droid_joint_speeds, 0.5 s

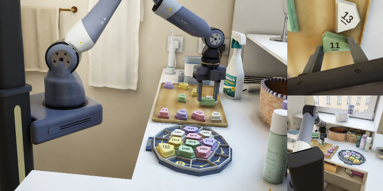R joints 44 46 73 0 60 -98, 437 -361 42, 0 0 -100, 81 -58 1, 52. Torso joints 480. Base. Camera -629 -1000 414, 71 64 -29, 68 -74 4

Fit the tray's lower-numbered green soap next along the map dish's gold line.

[0.14, -0.20, 0.12, 0.00, 0.08, 0.21, 0.57, 0.000, 0.000, 0.000, 0.000]
